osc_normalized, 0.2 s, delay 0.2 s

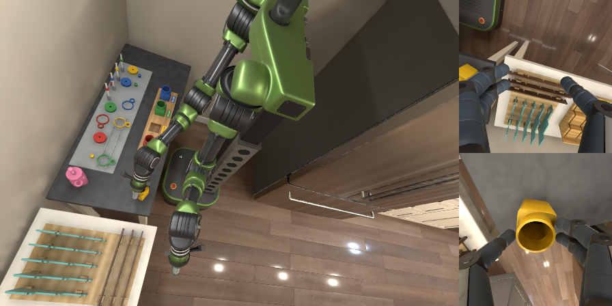R 316 382 938, 0 -2 -100, -14 -99 2, 54, tips 0 -36 145, 12 35 147, -12 35 147. L 117 632 1122, 0 0 -100, -22 97 0, 70, tips 0 44 146, 12 -43 147, -12 -43 147. Base. Camera 213 655 2012, -24 -46 -85, -94 -13 33

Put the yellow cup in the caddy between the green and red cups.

[0.000, 0.000, 0.000, 0.000, 0.000, 0.000, 0.53, 0.000, 0.006, 0.001, 0.000, -0.014, -0.002, 0.000, -0.020, 0.000, 0.000, 0.000, 0.000, 0.000, 0.000, 0.000, -0.11, 0.000, 0.000, 0.000, 0.000, 0.000, 0.000, 0.000, 0.000, 0.000, 0.000, 0.000, 0.000]
